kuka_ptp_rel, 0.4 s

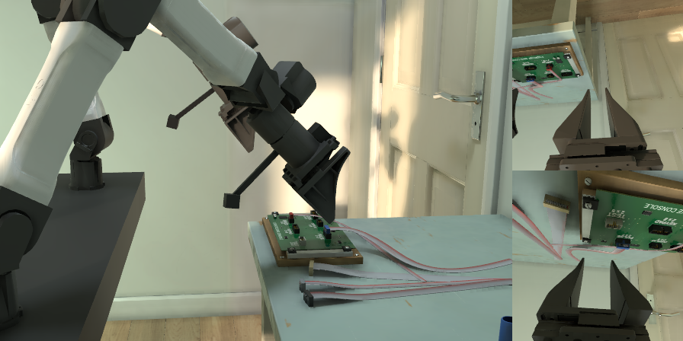R joints 41 33 93 15 114 28, 481 3 77, 70 7 -71, -8 100 2, 40. L joints 7 -12 129 27 93 5, 381 265 143, 61 -2 -79, 3 100 -1, 23. Camera 286 -923 348, 9 97 -21, 100 -9 0

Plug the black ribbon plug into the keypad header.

R: PTP_REL {A1 -8.29, A2 -14.64, A3 21.43, A4 -8.24, A5 -7.50, A6 -8.25}
L: GRIP(22.6)
